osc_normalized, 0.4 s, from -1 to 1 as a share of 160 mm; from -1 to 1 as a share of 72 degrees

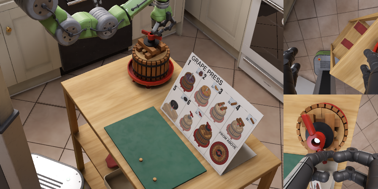R 559 -469 249, 0 0 -100, 88 -47 0, 0, tips 1 1 147, 18 12 108, -18 11 108, -18 -11 108. L 620 -56 282, 0 0 -100, 0 -100 0, 126, tips 18 74 147, 18 -74 147, -18 -74 147, -18 74 147. Base. Camera -827 -943 1328, 66 27 -71, 38 -92 1

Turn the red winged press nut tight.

[-0.247, 0.358, -0.002, 0.000, 0.000, 0.000, 1.00, 0.000, 0.000, 0.000, 0.000, 0.000, 0.000, 0.000, 0.000, 0.000, 0.000, 0.000, 0.000, -0.008, 0.005, 0.005, 0.000, 0.000, 0.000, -1.00, 0.000, 0.000, 0.000, 0.000, 0.000, 0.000, 0.000, 0.000, 0.000, 0.000, 0.000, 0.000, 0.000, 0.000, 0.000]
